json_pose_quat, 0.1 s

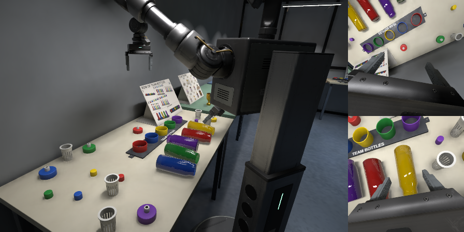R 404 -16 105, 46 33 -82, 59 -81 0, 84. L 494 396 413, 0 0 -100, 0 100 0, 110. Base. Camera -550 660 537, 85 -39 -34, -40 -91 4
{"right": {"position": [0.404, -0.016, 0.105], "rotation": [0.091, -0.907, -0.298, -0.284], "gripper": 0.084}, "left": {"position": [0.494, 0.396, 0.413], "rotation": [0.001, 0.000, -1.000, 0.000], "gripper": 0.110}, "base": [0.000, 0.000, 0.000]}

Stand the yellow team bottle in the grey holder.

{"right": {"position": [0.403, -0.016, 0.097], "rotation": [0.092, -0.907, -0.298, -0.285]}, "left": {"position": [0.494, 0.397, 0.413]}}
